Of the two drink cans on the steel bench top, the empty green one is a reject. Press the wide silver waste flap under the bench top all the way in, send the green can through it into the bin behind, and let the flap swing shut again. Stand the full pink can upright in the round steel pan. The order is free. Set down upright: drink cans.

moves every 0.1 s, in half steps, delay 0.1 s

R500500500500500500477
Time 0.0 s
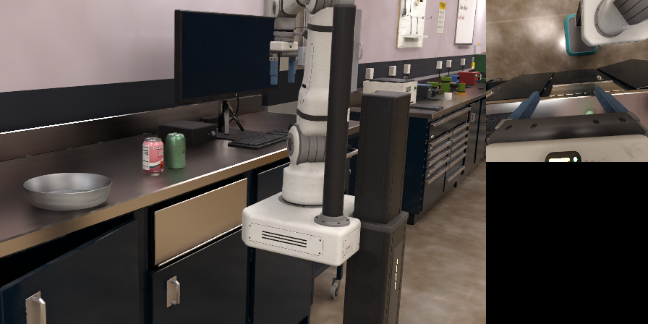C513 R535541736500600501450501414110e555478645

R487504500
R465510499497500501500
R439520498497498501500
R417528499497498501500
R404532497496498500500
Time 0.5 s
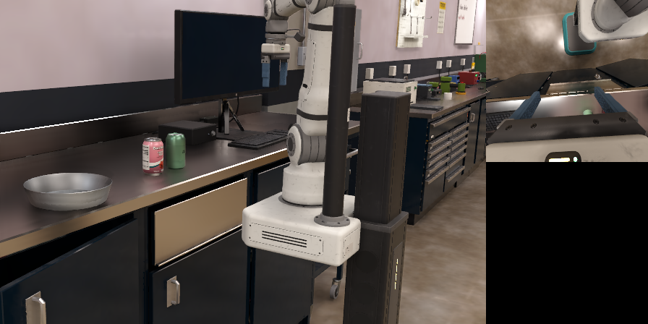C513 R529543736500600500450500414107e556477648

R398532496496498500500
R396534495
R395534493497498501500
R396534491
R398534492
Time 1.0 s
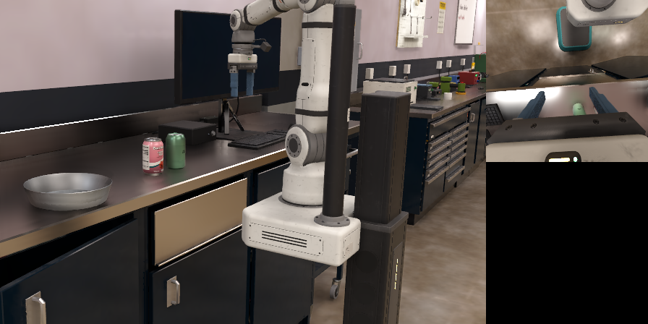C513 R503552734501600497451497413087e552476660

R398536492
R397536489500500500500
R397536489
R397536489
R397536489502502501500
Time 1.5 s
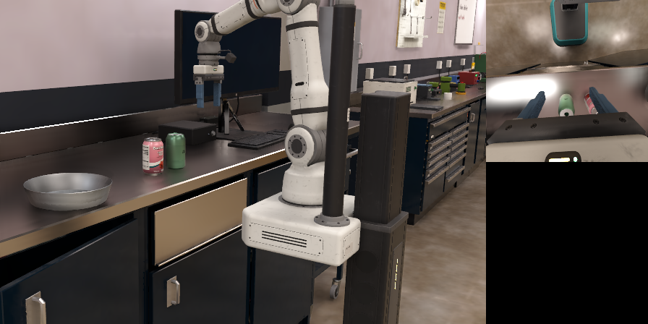C513 R474562731502600496452497413087e540478672

R398536487
R398538487502502501500
R399538486504502502500
R403538485
R406536485503500504500
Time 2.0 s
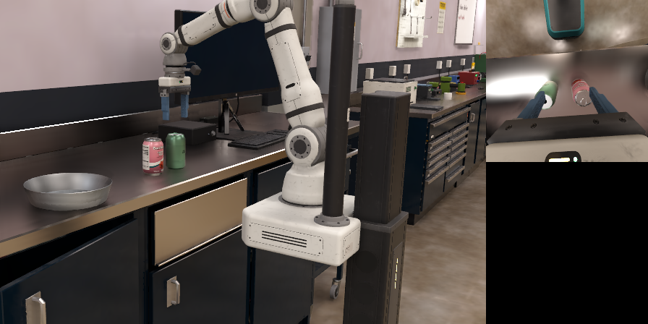C513 R448571727502600498450499413087e522483681

R419532489503500504500
R440524492503502504500
R467512495
R486504498
R498500499
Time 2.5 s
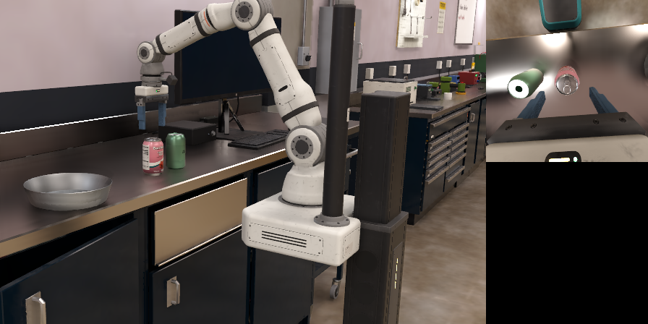C513 R432578725500600500449500414087e509489684

hold
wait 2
R500518500
R501540498
R501564498
R501574498
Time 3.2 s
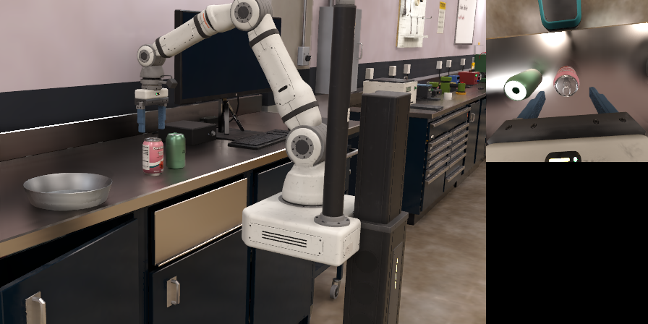C513 R432581725500600500449500414087e508489684

R503576499
R503568499
R500552500
R500536500500500500472
R500518500
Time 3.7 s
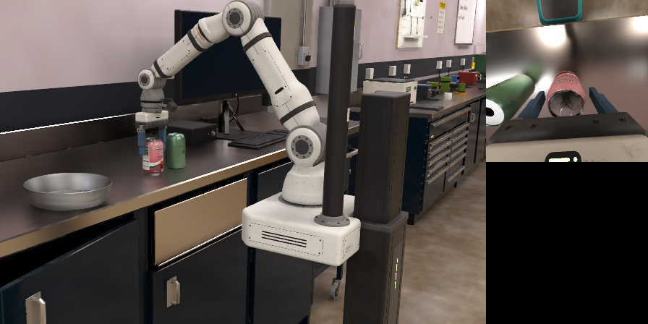C513 R432599725500600500449500414087e502493687

R500508500
hold
hold
hold
R497476492500498500500
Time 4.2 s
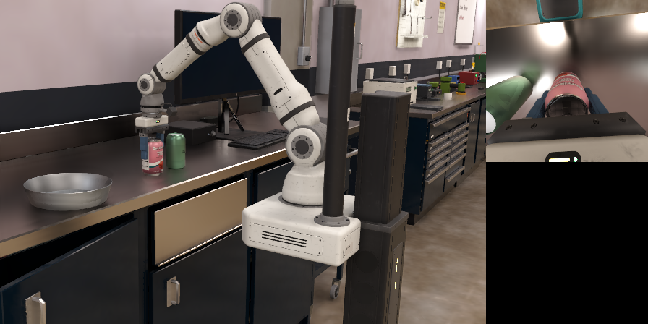C513 R432602725500600500449500414066e501494688

R491454482502494501492
R478432463502488501500
R466426440501482498500
R455434422501480498500
R449446412500480500500
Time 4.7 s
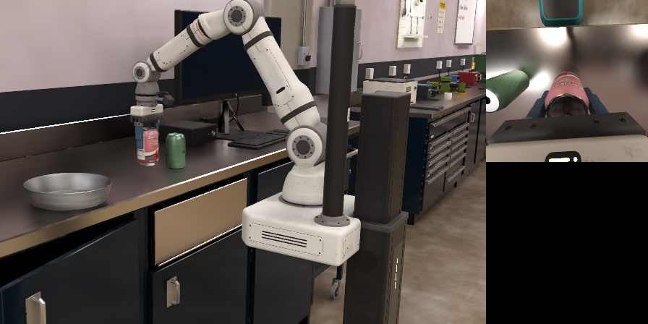C513 R428590717500600501456501410066e504492683

R447458407498480499500
R446466404498478499500
R444474403498478499500
R445478401498480499500
R447480400498480499500
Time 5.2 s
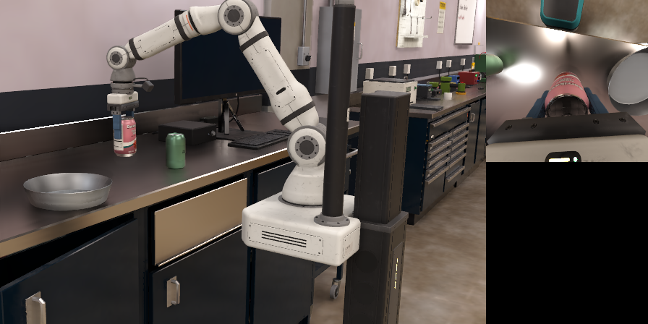C513 R414580693501600501474501403066e499492673

R446484399499480502500
R446488399499480502500
R448494398499482502500
R448502398499482502500
R448510398499480502500
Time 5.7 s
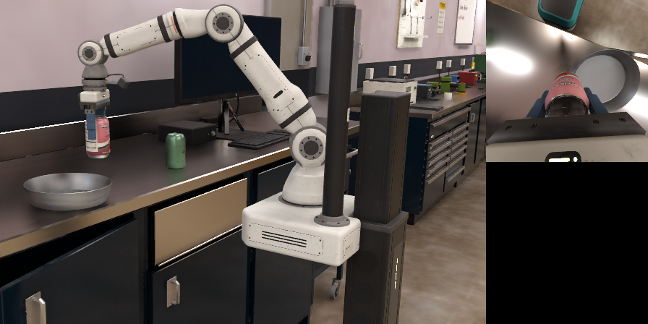C513 R402577670501600500490500401066e490498664

R453520403499482502500
R457528412499484502500
R468528432500488500500
R477524454500492500500
R489514477
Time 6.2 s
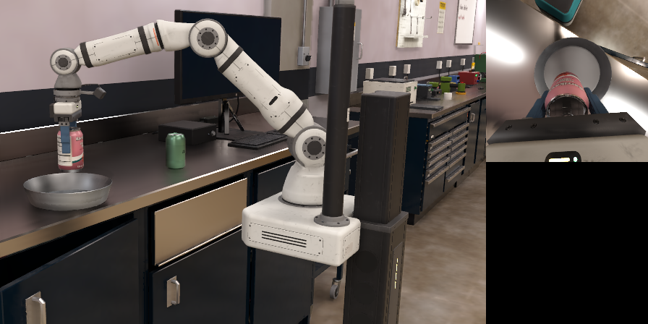C513 R389583643500600500506500400066e479508654

R499504493499498502500
hold
R502496501
R500500500
R502514501
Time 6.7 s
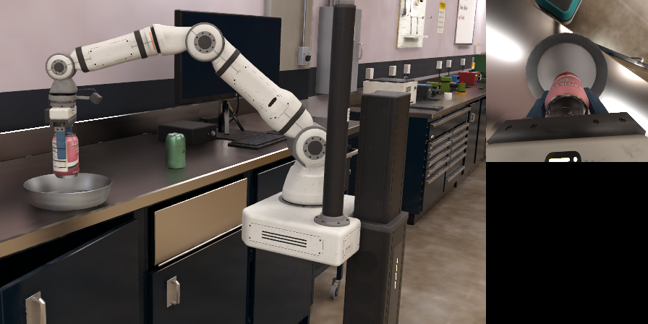C513 R387585640500600500508500400066e478509652

R506530501
R508548502
R509558500
R506554501
R504540500
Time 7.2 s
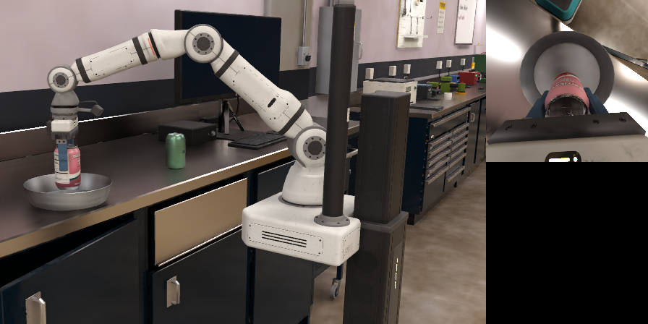C513 R388593641500600500508500400066e477511652

R504526500
R504518500
R502508501
hold
R500508500
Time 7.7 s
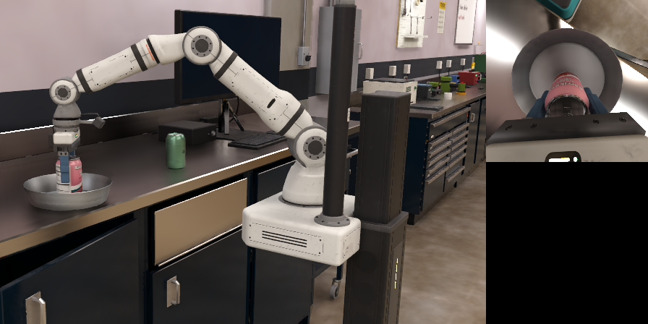C513 R389601641500600500508500400066e476512652

hold
R500510500500500500514
R500508500
R500506500
hold
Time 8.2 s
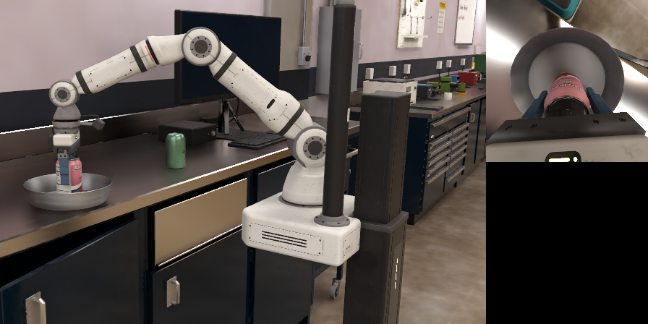C513 R389602641500600500508500400079e475512652

R502492501
R500476500
R500452500
R502426501501502512500
R505412504503504526500
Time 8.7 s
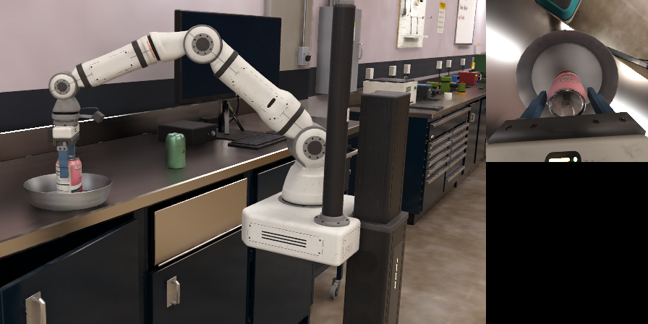C513 R389595641499600500508500400080e477511652

R516410518504506533500
R525422536505506536500
R536440561508508535500
R543456578510508536500
R551470590512508532500
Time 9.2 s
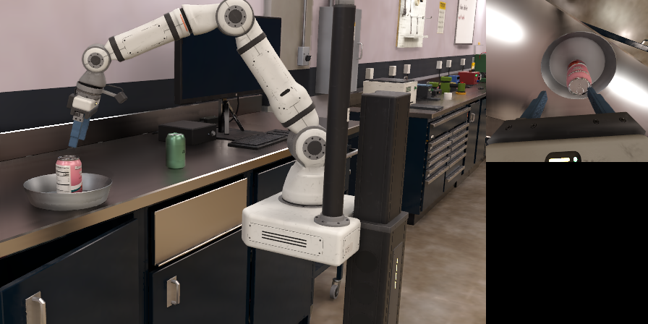C513 R395576650470595506501507400080e497493655

R553482593511508529500
R554492596511508527500
R555498594510506527500
R558500593509504524500
R558504593507504523500
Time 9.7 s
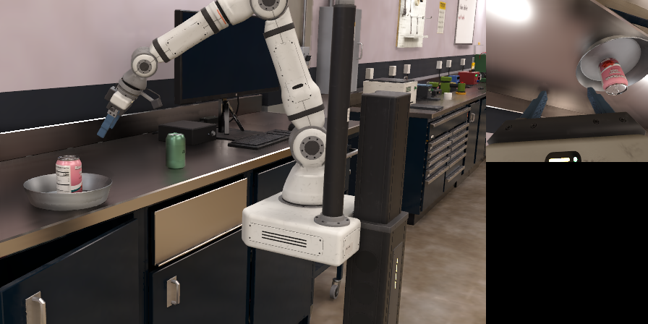C513 R408573674447583516493514401080e520482662

R558506593507504523500
R558506593506504520500
R559506592504504520500
R559508592504504520500
R561508591502504519500
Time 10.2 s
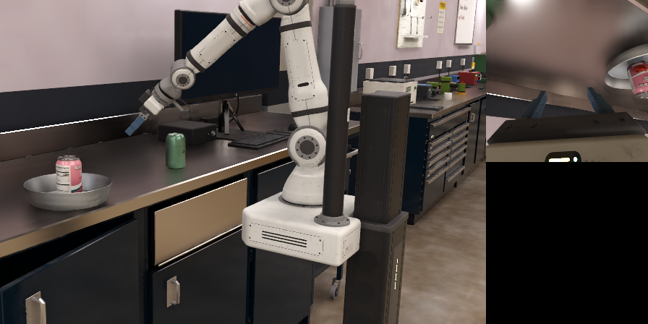C513 R422574696433572521487517402080e533478666

R563508591500504518500
R564508590499502517500
R566510586499502517500
R567512584499502515500
R569516583498502514500
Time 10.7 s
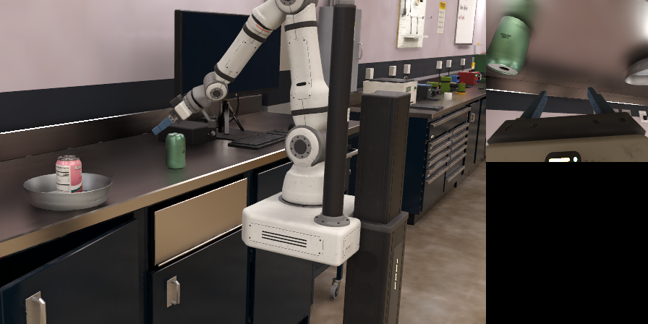C513 R440578721422559522482514403080e539478670

R571520580493500514500
R572524578491500514500
R570526572490500513500
R565526564490500513500
R554522550491500509500
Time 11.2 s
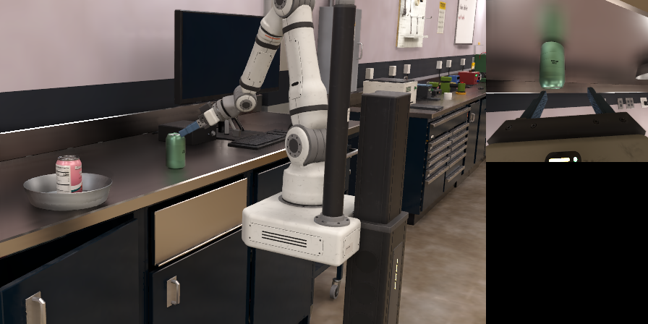C513 R456583739416551519482506402080e538480682

R539518534495500506500
R521510516
R506502505499502502500
hold
R498500499
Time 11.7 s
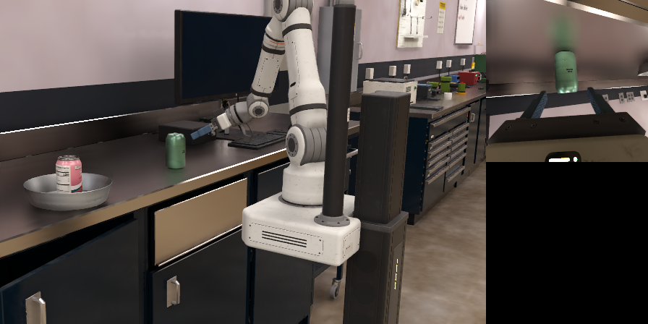C513 R465586747413547517481500402080e538482691

R496502500
R480508506
R458514509
R436522514
R423528515500500500496
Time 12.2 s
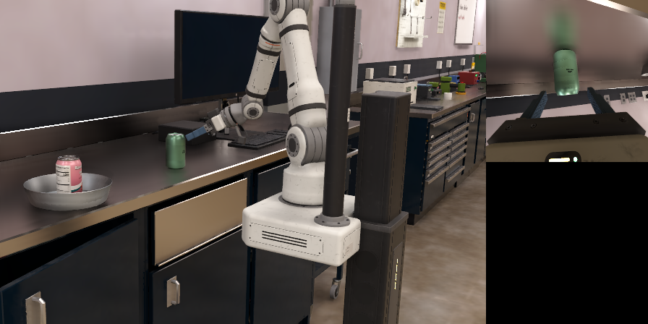C513 R459588748413547517481500402080e535483693

R424528515
R431524514
R447518510
R461514508500500500496
R480508504
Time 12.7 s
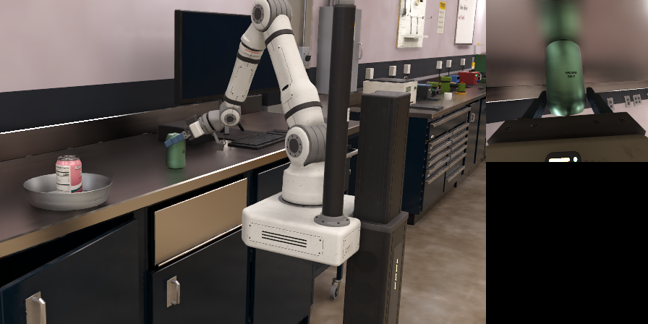C513 R442595751413547517481500402072e523489701

R493502501500500500496
hold
R500498500500500500496
hold
R502500501500500500496
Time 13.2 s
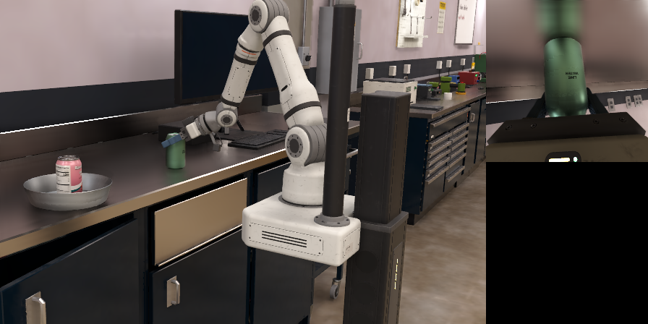C513 R440595752413547517481500402065e521490702

hold
hold
R500500500500500500506
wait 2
R509480495499500502500
R520460490496500505500
R548446483490502507500
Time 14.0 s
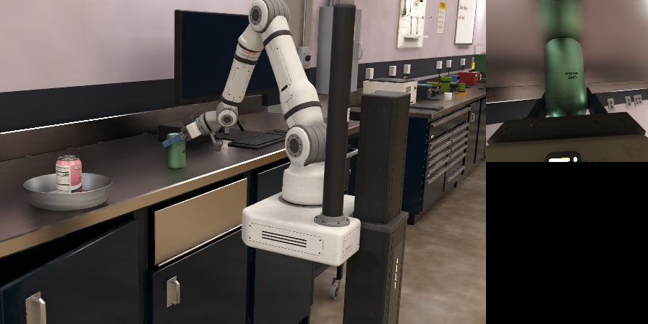C513 R440594752413547516481500402064e522490701

R572448478483502508500
R593462480480504506500
R603478482479506503500
R606494486479508501500
R606506490478510501500
